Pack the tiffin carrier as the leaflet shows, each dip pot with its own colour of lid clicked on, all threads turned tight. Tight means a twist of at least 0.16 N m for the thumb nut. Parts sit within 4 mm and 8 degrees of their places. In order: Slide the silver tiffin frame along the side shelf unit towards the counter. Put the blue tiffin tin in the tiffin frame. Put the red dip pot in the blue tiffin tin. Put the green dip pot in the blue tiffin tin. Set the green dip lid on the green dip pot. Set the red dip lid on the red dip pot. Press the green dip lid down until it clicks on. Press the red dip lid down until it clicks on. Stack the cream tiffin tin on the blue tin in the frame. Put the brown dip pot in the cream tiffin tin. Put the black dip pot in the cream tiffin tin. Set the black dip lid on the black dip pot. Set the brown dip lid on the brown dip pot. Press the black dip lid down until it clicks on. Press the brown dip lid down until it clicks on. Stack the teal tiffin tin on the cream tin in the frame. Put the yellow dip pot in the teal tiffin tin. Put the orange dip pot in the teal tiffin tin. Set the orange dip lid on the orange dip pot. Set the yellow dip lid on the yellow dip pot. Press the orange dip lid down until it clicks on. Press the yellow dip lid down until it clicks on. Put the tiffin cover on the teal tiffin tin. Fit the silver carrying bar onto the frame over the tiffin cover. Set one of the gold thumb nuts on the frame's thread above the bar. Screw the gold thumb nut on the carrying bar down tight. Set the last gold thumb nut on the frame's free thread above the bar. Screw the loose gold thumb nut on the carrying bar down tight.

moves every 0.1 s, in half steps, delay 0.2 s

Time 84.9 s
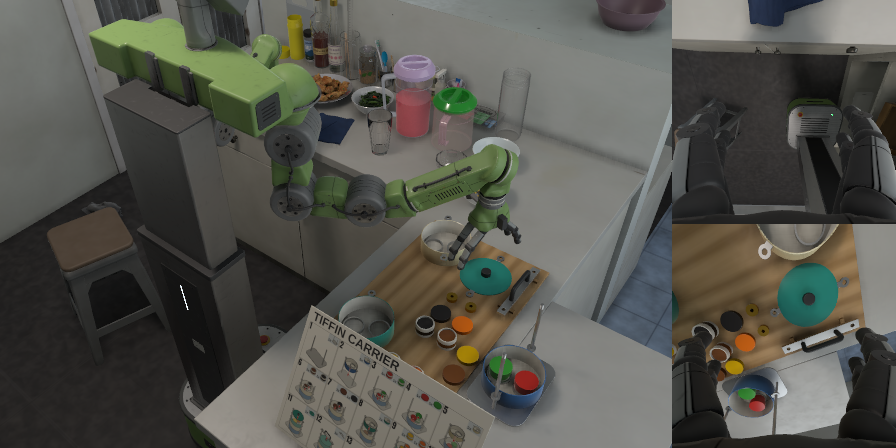C541 R576772533501600499588500548126t519415640i518585640m482585640r482415640e505736540 L438774691500600500577500436126t518574647i518426647m482426647r482574647e402737628

R457550610500494502500
R457550610502494500500
R461544599502494500500
R465540585502494502500
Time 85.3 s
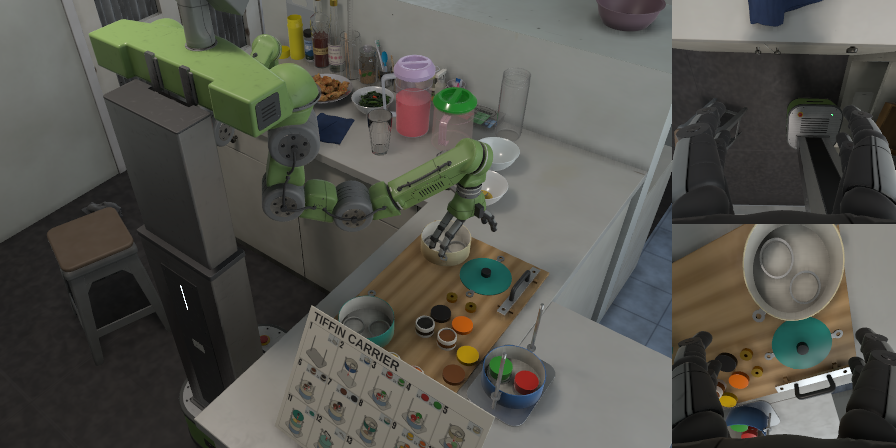C541 R566784559501600499585500552126t519415640i518585640m482585640r482415640e495749549 L438774691500600500577500436126t518574647i518426647m482426647r482574647e402737628

R475530561502494502500
R486518537
R492508515
R495502505
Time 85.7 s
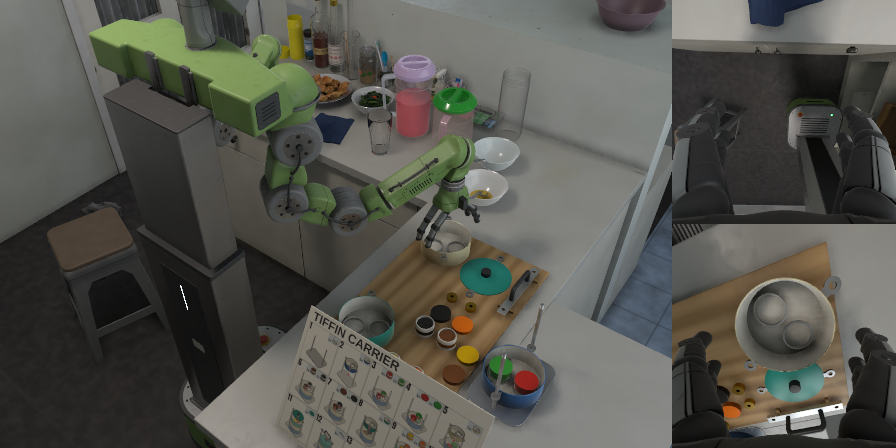C541 R561790572500600499584500555126t519415640i518585640m482585640r482415640e492754552 L438774691500600500577500436126t518574647i518426647m482426647r482574647e402737628

hold
hold
hold
hold
hold
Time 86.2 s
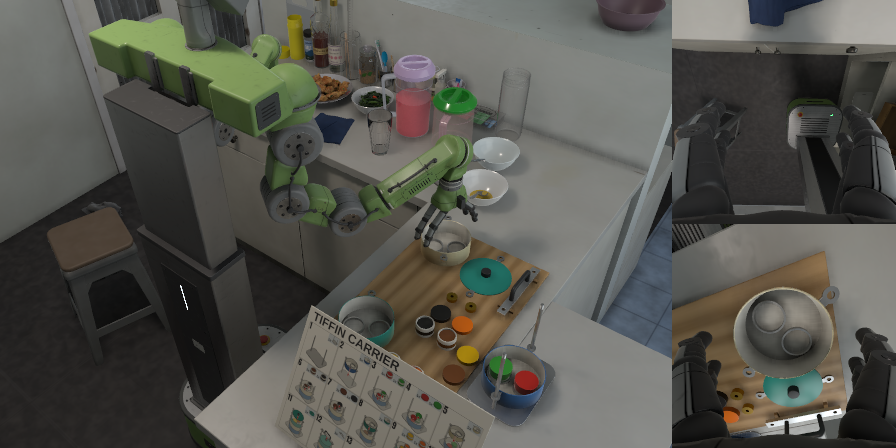C541 R561791574500600500583500555126t519415640i518585640m482585640r482415640e492755552 L438774691500600500577500436126t518574647i518426647m482426647r482574647e402737628

R499500496
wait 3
R500510500
R502522502e500510500
R502532500e496510499
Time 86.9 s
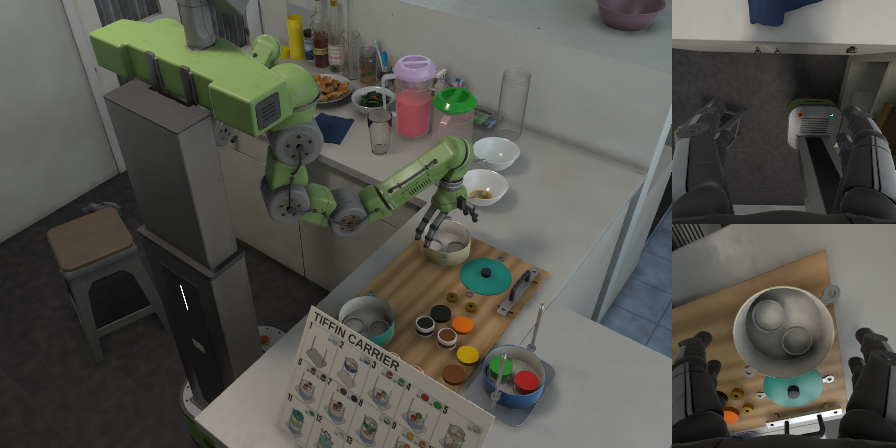C541 R561791573500600500583500555126t519415640i518585640m482585640r482415640e492756552 L438774691500600500577500436126t518574647i518426647m482426647r482574647e402737628

R500534500e492508499
R498528498
R498518500
hold
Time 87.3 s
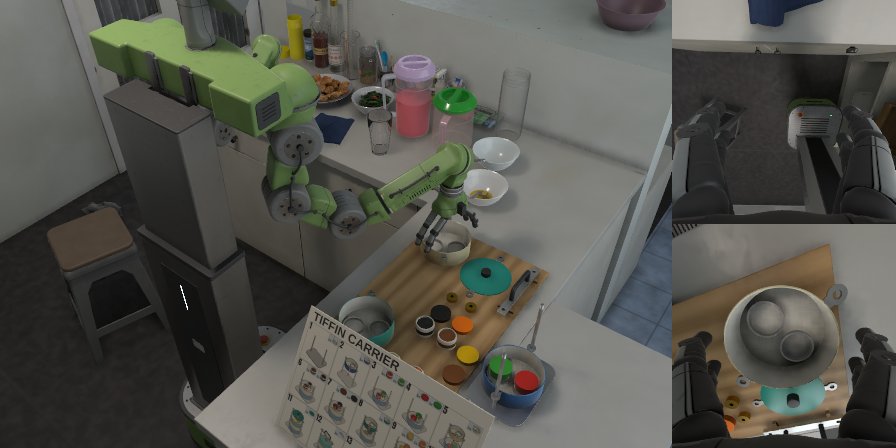C541 R561797573500600500583500555126t519415640i518585640m482585640r482415640e491757552 L438774691500600500577500436126t518574647i518426647m482426647r482574647e402737628

R498502498
hold
hold
Rt500506504i500496503m500495503r500502502
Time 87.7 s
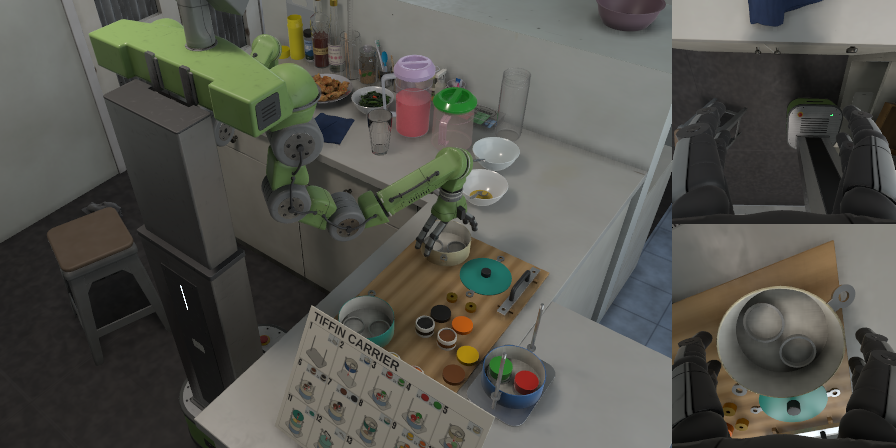C541 R561799573500600500583500555126t519415640i518585640m482585640r482415640e491759552 L438774691500600500577500436126t518574647i518426647m482426647r482574647e402737628

Rt500512507i500490506m500490506r500508505
Rt500514506i500486506m500486506r500512507
Rt500511503i500486504m500487504r500513505
Rt500504500i500488502m500488502r500512503
Rt500491496i500496501m500495501r500510501
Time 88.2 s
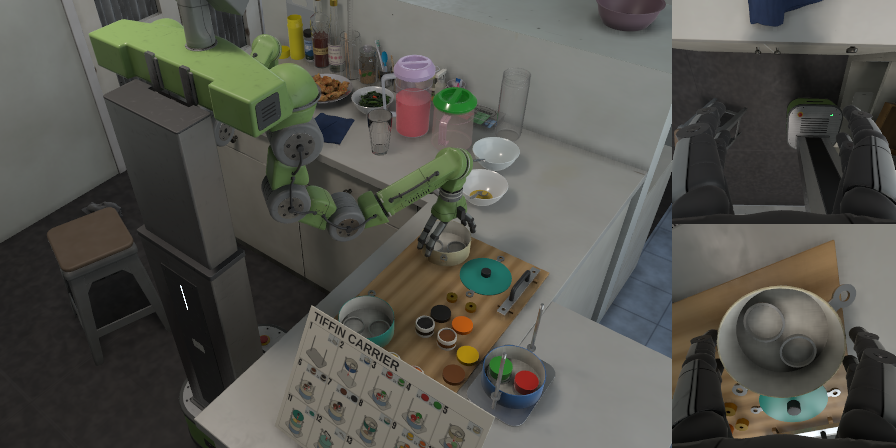C541 R561799573500600500583500555126t519425646i518577645m482577645r482421644e490759552 L438774691500600500577500436126t518574647i518426647m482426647r482574647e402737628

Rt500496499i500492503m500492503r500507503
R500492498t500507502i500477505m500477505r500523506
R504472487t500521506i500462505m500462505r500538507
R510450472500504500500t500522505i500460503m500460503r500544506
